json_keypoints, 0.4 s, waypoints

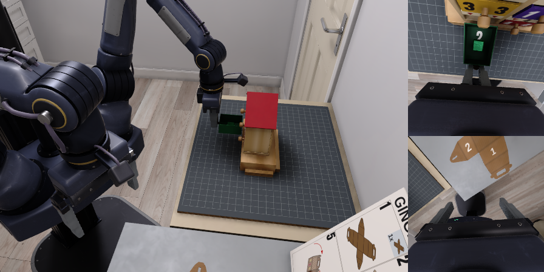R 449 -121 256, 0 0 -100, 0 -100 0, 110. L 341 349 82, 5 3 -100, 50 -87 0, 13. Base. Camera 782 -276 700, -46 59 -66, 80 61 -1
{"right": {"points": [449.6, -121.1, 376.4, 449.5, -55.6, 256.7, 449.4, -185.6, 256.1]}, "left": {"points": [334.6, 344.7, 202.2, 349.4, 334.5, 82.4, 332.9, 362.8, 82.5]}, "base": [0.0, 0.0, 0.000]}

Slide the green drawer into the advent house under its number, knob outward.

{"right": {"points": [449.7, -121.0, 376.4, 449.5, -55.4, 256.7, 449.5, -185.4, 256.1]}, "left": {"points": [338.1, 344.4, 202.4, 351.8, 336.1, 82.6, 337.7, 360.8, 82.6]}}
